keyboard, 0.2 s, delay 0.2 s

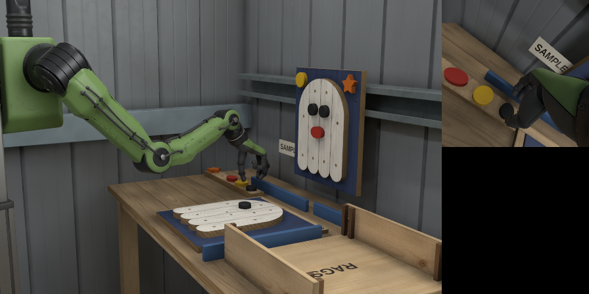R 100 420 1679, 0 100 0, 88 0 48, 43, tips 15 17 124, 24 76 126, 6 75 125, -10 40 66. Base. Camera 486, 0 19 98, 100 0 0

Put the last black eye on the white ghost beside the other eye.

> f15 s1
